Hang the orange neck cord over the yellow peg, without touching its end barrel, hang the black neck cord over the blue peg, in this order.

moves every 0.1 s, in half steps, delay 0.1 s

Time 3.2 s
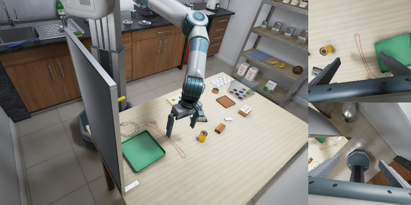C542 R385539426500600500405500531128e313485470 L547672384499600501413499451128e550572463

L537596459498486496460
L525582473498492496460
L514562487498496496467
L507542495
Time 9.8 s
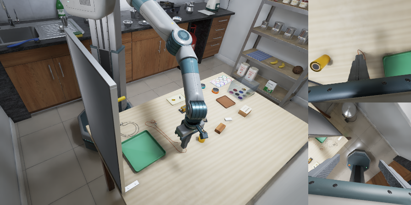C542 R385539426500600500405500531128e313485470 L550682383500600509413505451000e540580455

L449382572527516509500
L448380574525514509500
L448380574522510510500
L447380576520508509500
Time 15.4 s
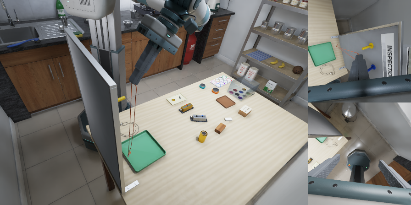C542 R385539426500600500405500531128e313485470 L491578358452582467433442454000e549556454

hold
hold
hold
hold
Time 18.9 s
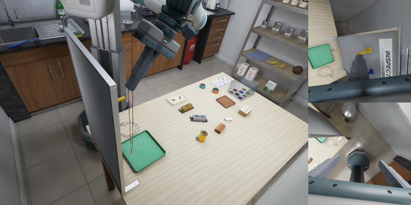C542 R385539426500600500405500531128e313485470 L488580351452582468433442454000e543558447

L468502479
L470502480
L472500484
L481500489
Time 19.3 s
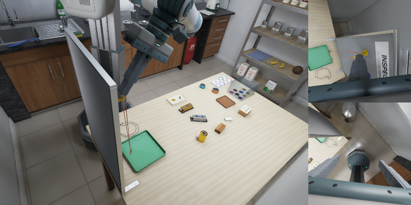C542 R384539426500600500405500531128e313485470 L482581346453582467432443453000e538559443

L485498494
hold
hold
hold
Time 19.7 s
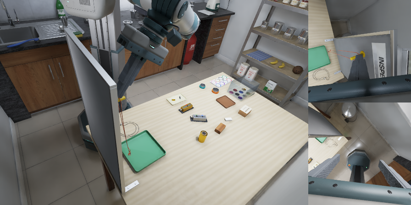C542 R385539426500600500405500531128e313485470 L481581345453582467432443453000e537560442

hold
L498498503
hold
hold
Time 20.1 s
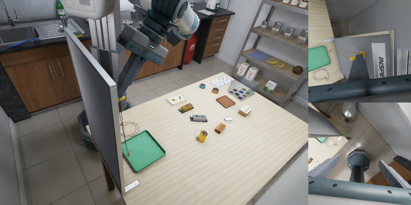C542 R385539426500600500405500531128e313485470 L480581345453582467432443453000e537560442

hold
hold
hold
hold
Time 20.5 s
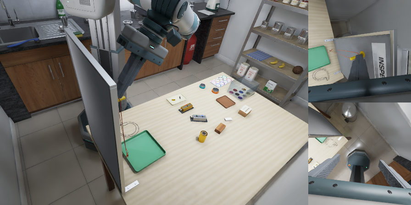C542 R385539426500600500405500531128e313485470 L480581345453582467432443453000e537560442

hold
hold
hold
hold
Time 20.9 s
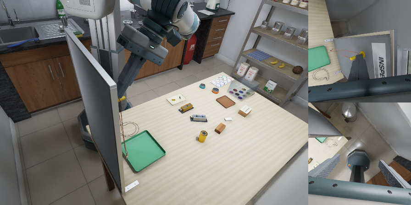C542 R385539426500600500405500531128e313485470 L480581345453582467432443453000e537560442

hold
hold
hold
hold
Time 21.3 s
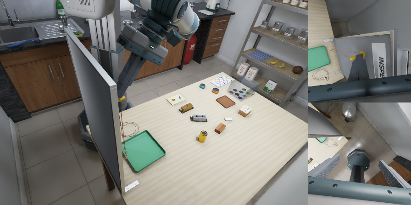C542 R385539426500600500405500531128e313485470 L480581345453582467432443453000e537560442

hold
hold
hold
hold
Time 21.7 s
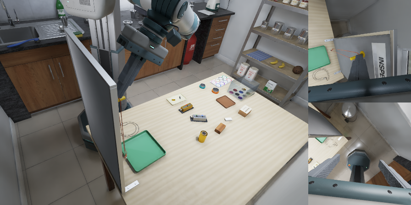C542 R385539426500600500405500531128e313485470 L480581345453582467432443453000e537560442

hold
L498496503500500500513
hold
hold
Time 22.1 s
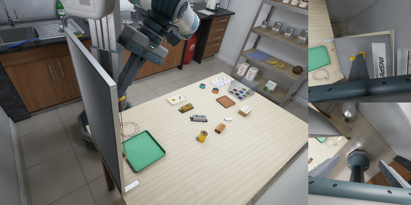C542 R385539426500600500405500531128e313485470 L480581345453582467432443453013e537560442

hold
hold
hold
hold
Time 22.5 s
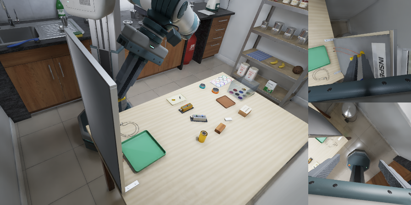C542 R385539426500600500405500531128e313485470 L480581345453582467432443453013e537560442

hold
hold
hold
hold
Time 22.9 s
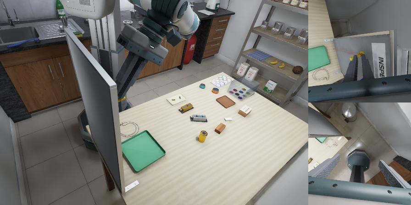C542 R385539426500600500405500531128e313485470 L480581345453582467432443453013e537560442

hold
hold
hold
hold
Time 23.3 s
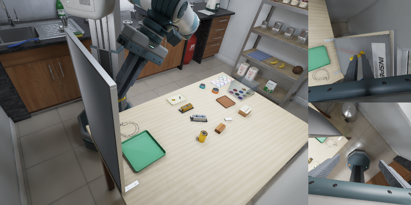C542 R385539426500600500405500531128e313485470 L480581345453582467432443453013e537560442

hold
hold
hold
hold
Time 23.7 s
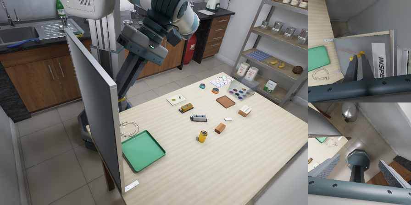C542 R385539426500600500405500531128e313485470 L480581345453582467432443453013e537560442

hold
hold
hold
hold
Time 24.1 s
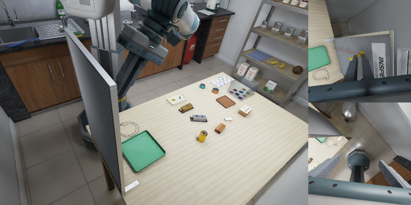C542 R385539426500600500405500531128e313485470 L480581345453582467432443453013e537560442

hold
hold
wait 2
L503494506
L511490513
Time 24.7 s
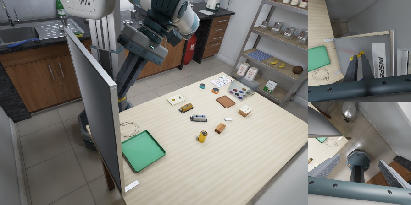C542 R385539426500600500405500531128e313485470 L481581345453582467432443453013e537559442

L524484523
L537482532
L546486545501502498500
L555496557503502495500
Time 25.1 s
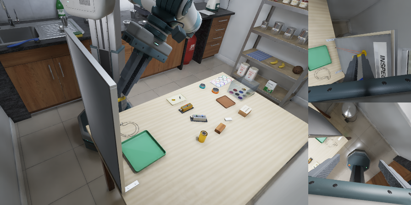C542 R384539426500600500405500531128e313485470 L485579349453582467432443453013e542558446

L557518569507504488500
L557538578510506483500
L549562583512506479500
L539580585513506477540
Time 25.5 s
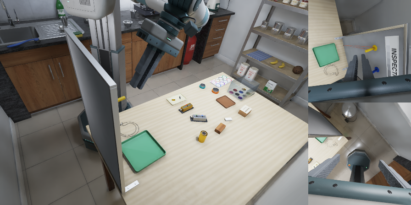C542 R385539426500600500405500531128e313485470 L495583359459586471427450453013e550555456

L522596582516506477540
L508606578517508475535
L495612573517508475500
L490618570515508474500
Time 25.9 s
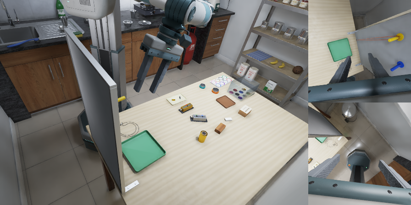C542 R385539426500600500405500531128e313485470 L499602374473594481419467453056e555554463

L486618568515508474500
L485620570515508474500
L484620569515506474500
L485620570515506474500
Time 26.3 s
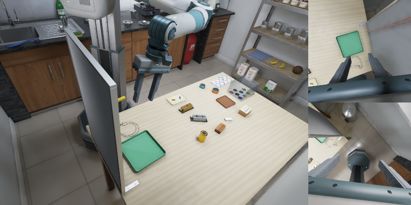C542 R385539426500600500405500531128e313485470 L498621384485598488413481454056e554558463

L485620567515506474500
L485620567515508474500
L485620567515508474500
L484620569515508474500
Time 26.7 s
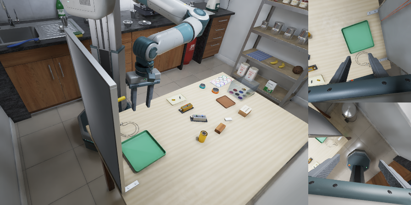C542 R385539426500600500405500531128e313485470 L496644396502600498410501457056e550567461

L484620569515506474500
L484620569513506473500
L485618567513506473500
L486618565512508475500
